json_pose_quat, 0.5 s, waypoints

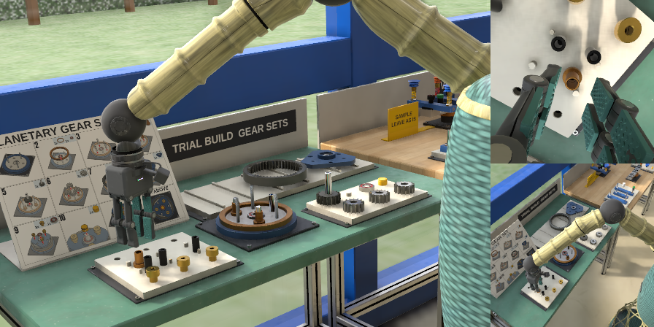R 788 163 90, 0 0 -100, -4 100 0, 35. Camera -224 1076 615, 59 -75 -28, -79 -61 -6
{"arm": {"position": [0.788, 0.163, 0.090], "rotation": [0.001, -0.022, 1.000, 0.000], "gripper": 0.035}}

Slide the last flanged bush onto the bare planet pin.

{"arm": {"position": [0.787, 0.162, 0.049], "rotation": [0.002, -0.023, 1.000, 0.000]}}
